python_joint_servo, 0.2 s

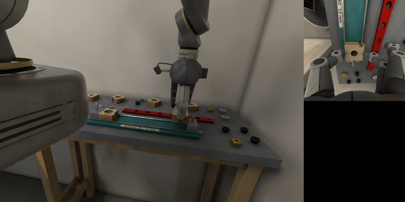R joints 54 29 36 126 -39 36 -22, 466 -159 80, 5 1 -100, 95 29 5, 49, tips 0 -38 175, 30 95 176, 0 35 178, -30 95 176. Torso joints 816. Base. Camera 15 -262 268, 85 41 -33, 45 -89 5
arm.servo_j([0.945, 0.505, 0.625, 2.201, -0.683, 0.620, -0.390])
arm.gripper.move(0.049)
arm.move_thumb(0.000, -0.038, 0.175)
arm.move_index(0.030, 0.095, 0.176)
arm.move_middle(0.000, 0.035, 0.178)
arm.move_ring(-0.030, 0.095, 0.176)
torso.move(0.816)
base.move(0.000, 0.000, 0.000)

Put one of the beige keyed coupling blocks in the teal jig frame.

arm.servo_j([0.943, 0.511, 0.623, 2.201, -0.686, 0.617, -0.393])
arm.gripper.move(0.034)
arm.move_thumb(0.000, -0.014, 0.168)
arm.move_index(0.030, 0.095, 0.177)
arm.move_middle(0.000, 0.001, 0.166)
arm.move_ring(-0.030, 0.095, 0.177)
